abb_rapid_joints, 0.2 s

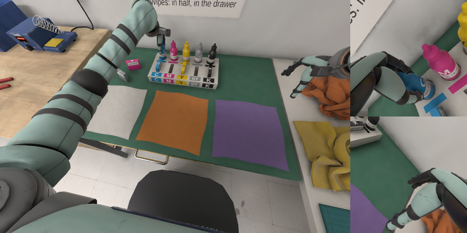R joints 123 96 -106 125 -126 65 -135, 520 -291 941, 0 0 -100, 100 0 0, 81, tips 13 -8 104, 18 86 105, 3 86 106. L joints 80 35 -31 62 64 -90 55, 744 189 884, 1 0 -100, -100 0 -1, 28, tips 13 -13 105, 18 -54 106, 3 -53 106. Torso joints 150. Base. Head 10 48. Camera 198 13 1239, 45 12 -89, 17 -98 -4
T_ROB_R: MoveAbsJ [122.8,95.8,-106.3,125.3,-126.4,65.3,-134.7], vmax, fine, tool0;
T_ROB_R: g_MoveTo 80.6;
T_ROB_R: Set_thumb [13.2,-7.6,104.1];
T_ROB_R: Set_index [17.8,86.3,105.2];
T_ROB_R: Set_middle [3.2,86.1,105.5];
T_ROB_L: MoveAbsJ [79.6,34.7,-31.3,61.7,64.5,-89.9,55.4], vmax, fine, tool0;
T_ROB_L: g_MoveTo 27.8;
T_ROB_L: Set_thumb [12.5,-13.1,104.5];
T_ROB_L: Set_index [18.1,-54.2,105.6];
T_ROB_L: Set_middle [3.4,-53.0,106.1];
Set_torso [149.9];
Set_base [0.0,0.0,0.0];
Set_head [10.0,48.1];

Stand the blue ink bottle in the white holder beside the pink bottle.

T_ROB_R: g_MoveTo 80.4;
T_ROB_R: Set_thumb [13.2,-7.7,104.5];
T_ROB_R: Set_index [17.7,86.4,105.5];
T_ROB_R: Set_middle [3.3,86.4,105.5];
T_ROB_L: MoveAbsJ [79.1,34.5,-31.5,61.7,64.0,-89.3,55.3], vmax, fine, tool0;
T_ROB_L: g_MoveTo 13.1;
T_ROB_L: Set_thumb [13.4,-34.1,99.8];
T_ROB_L: Set_index [17.2,-41.3,101.5];
T_ROB_L: Set_middle [3.8,-44.2,102.7];
